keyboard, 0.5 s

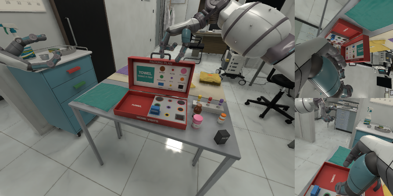R 103 153 532, -26 91 -33, -94 -16 31, 30, tips 21 23 153, 22 92 155, 9 54 93. L -379 103 476, 66 -28 70, -58 -77 25, 52, tips 21 -22 153, 30 -94 155, 6 -94 154. Base. Head -6 36. Camera 440, 0 59 81, 100 0 0

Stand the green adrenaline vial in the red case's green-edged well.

R> d30 r7 w111 e4 j1
